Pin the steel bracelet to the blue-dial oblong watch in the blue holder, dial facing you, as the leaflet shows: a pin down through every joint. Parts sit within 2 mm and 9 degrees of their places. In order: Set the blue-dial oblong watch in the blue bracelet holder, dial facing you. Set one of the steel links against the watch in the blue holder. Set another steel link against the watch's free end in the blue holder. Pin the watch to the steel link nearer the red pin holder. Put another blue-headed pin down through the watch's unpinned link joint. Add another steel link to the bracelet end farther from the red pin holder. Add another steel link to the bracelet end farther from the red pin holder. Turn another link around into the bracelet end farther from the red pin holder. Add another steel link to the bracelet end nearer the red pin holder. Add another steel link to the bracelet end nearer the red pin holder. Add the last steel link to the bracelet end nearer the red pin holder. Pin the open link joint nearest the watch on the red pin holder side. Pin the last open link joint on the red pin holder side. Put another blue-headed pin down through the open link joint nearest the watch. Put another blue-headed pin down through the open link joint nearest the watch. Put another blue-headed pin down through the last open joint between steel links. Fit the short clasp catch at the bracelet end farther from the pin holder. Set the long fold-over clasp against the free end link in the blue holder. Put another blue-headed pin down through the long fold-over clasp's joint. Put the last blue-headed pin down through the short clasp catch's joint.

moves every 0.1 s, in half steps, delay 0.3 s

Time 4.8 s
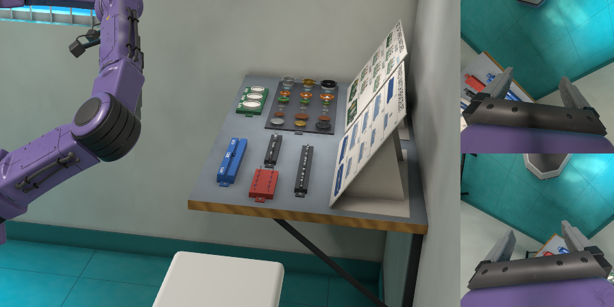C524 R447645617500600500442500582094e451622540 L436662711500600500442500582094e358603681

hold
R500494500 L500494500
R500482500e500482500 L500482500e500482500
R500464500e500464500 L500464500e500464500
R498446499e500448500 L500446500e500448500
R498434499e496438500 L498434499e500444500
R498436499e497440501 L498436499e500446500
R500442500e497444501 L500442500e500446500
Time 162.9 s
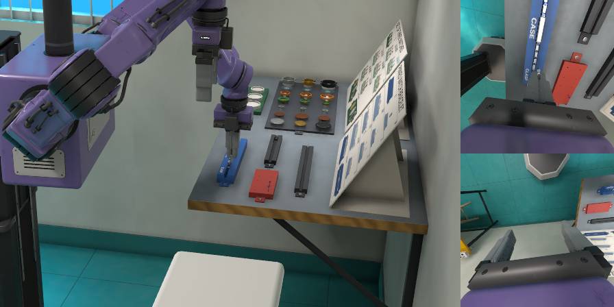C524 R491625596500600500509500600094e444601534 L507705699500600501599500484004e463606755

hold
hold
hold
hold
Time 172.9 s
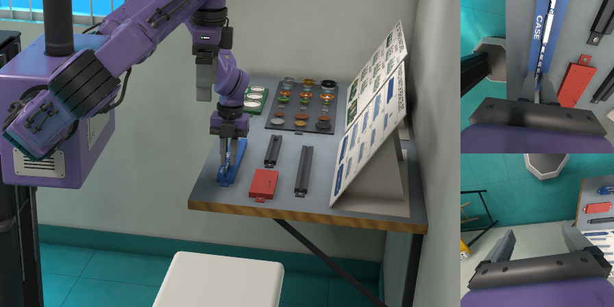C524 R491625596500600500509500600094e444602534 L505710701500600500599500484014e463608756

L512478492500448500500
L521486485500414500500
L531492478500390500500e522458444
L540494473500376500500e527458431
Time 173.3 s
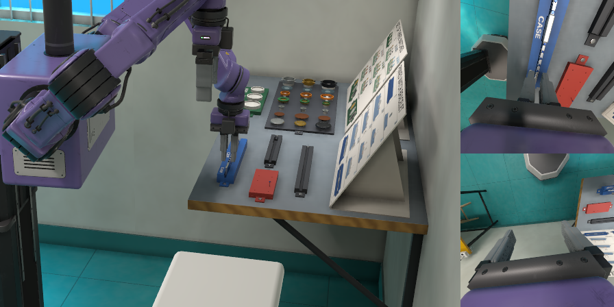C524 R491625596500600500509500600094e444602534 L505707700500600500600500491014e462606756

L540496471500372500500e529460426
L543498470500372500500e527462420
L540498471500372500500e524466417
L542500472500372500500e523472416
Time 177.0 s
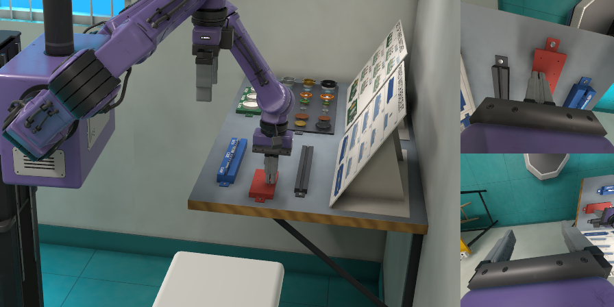C524 R491625596500600500509500600094e444601534 L532713682500600500401500517002e478596701

L476450568
L468470595
L462488614
L460496624e466480579
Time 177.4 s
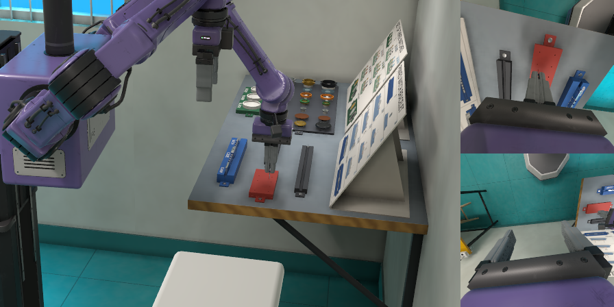C524 R491625596500600500509500600094e444601534 L531705685500600500401500517002e474591703

L459498628
L456500629
L456502629
L457504627
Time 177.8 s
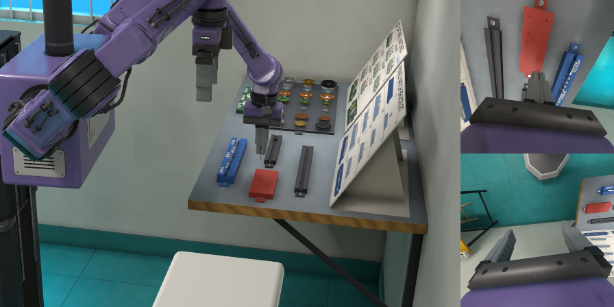C524 R491625596500600500509500600094e444601534 L525701702500600500401500517002e468586714

L460506620
L465506609e468504560
L473506584
L481506559
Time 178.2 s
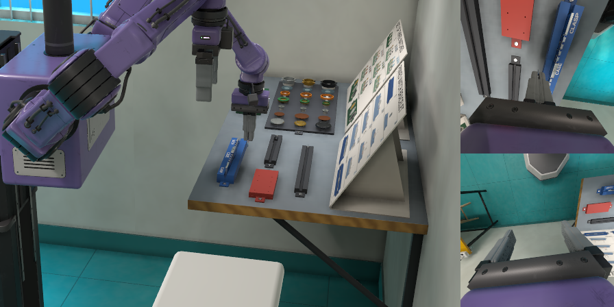C524 R491625596500600500509500600094e444602534 L518701724500600500401500517002e461584727

L490506533
L496508514
hold
L500504500
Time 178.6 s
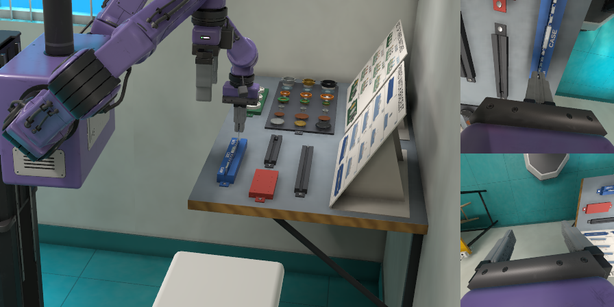C524 R491625596500600500509500600094e444602534 L512702740500600500401500517002e456585736

hold
hold
hold
L500506500
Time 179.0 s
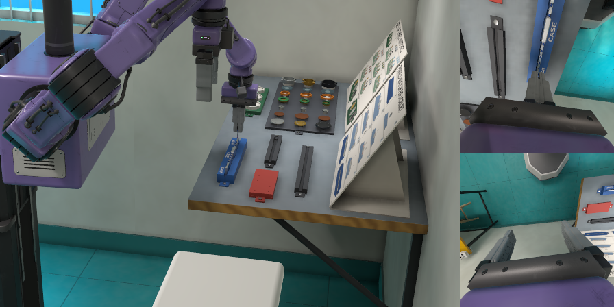C524 R491625596500600500509500600094e444602534 L512703742500600500401500517002e457585737

L500510500
L500514500
L500514500
L500510500
hold
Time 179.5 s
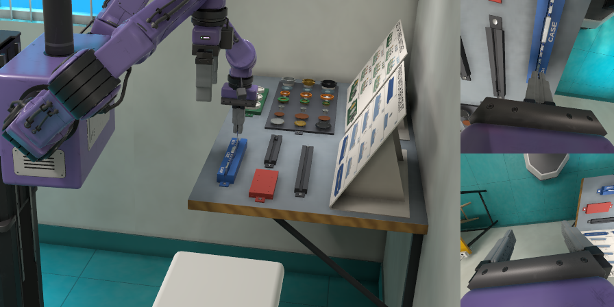C524 R491625596500600500509500600094e444601534 L512705742500600500401500517002e457586737

hold
hold
L500508500
L500514500
hold
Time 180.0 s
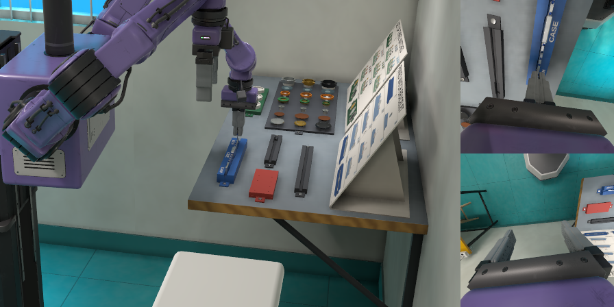C524 R491625596500600500509500600094e444601534 L512706742500600500401500517002e458587737

hold
hold
hold
L500506500
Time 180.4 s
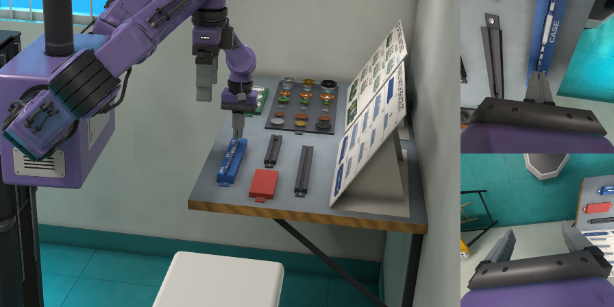C524 R491625596500600500509500600094e444602534 L512708742500600500401500516002e460587737

L500510500
L500512500
L500508500500500500512
hold
hold
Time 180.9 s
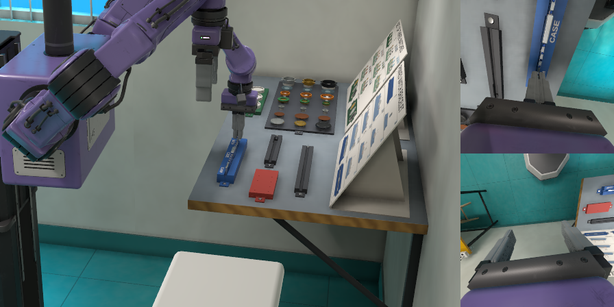C524 R491625596500600500509500600094e444602534 L512709742500600500401500516002e460588737

hold
hold
hold
L500480500
L500460496500500500540
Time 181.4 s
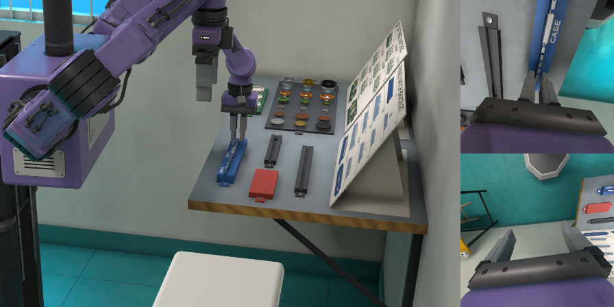C524 R491625596500600500509500600094e444602534 L512710742500600500401500516014e461588737

L494436474500500500540
L490426446500500500540e452458471
L486418425500500500510
L486416416
L485416418
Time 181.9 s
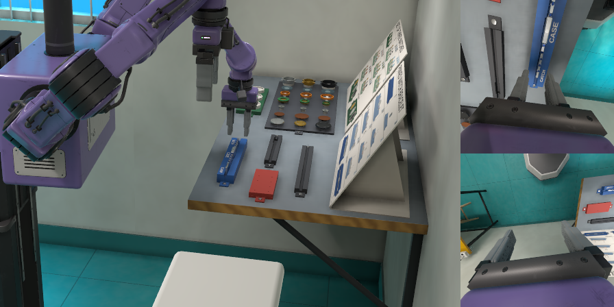C524 R491625596500600500509500600094e444601534 L512704741500600500401500516050e458585736

L485422422
L488446445
L495472470
hold
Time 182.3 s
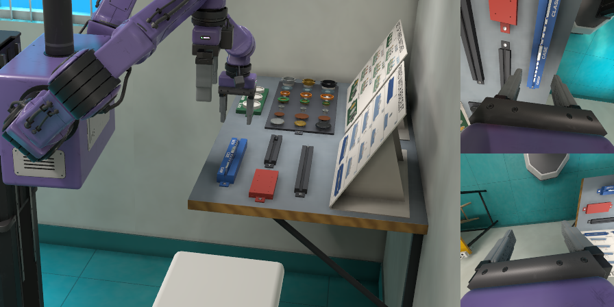C524 R491625596500600500509500600094e444602534 L510690728500600501401500516060e448578728

hold
hold
hold
hold
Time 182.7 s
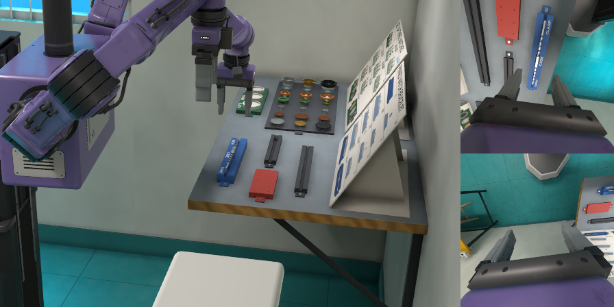C524 R491625596500600500509500600094e444602534 L508683720500600501401500516060e444575724

hold
hold
hold
hold
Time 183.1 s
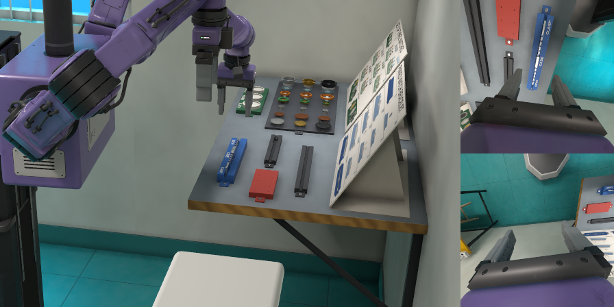C524 R491625596500600500509500600094e444602534 L508683720500600500401500516060e444575724

hold
hold
hold
hold
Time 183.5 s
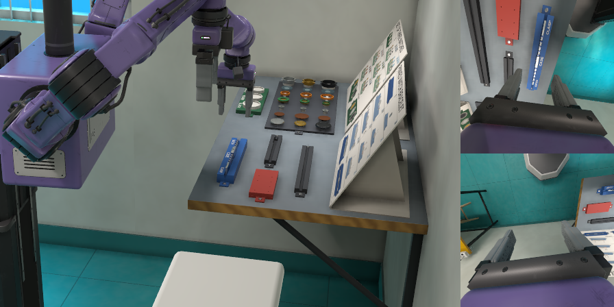C524 R491625596500600500509500600094e444602534 L509683720500600500401500516060e444575724

hold
hold
hold
hold
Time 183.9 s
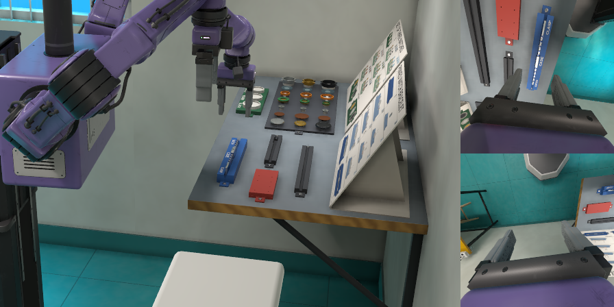C524 R491625596500600500509500600094e444602534 L508683720500600500401500516060e444575724

done
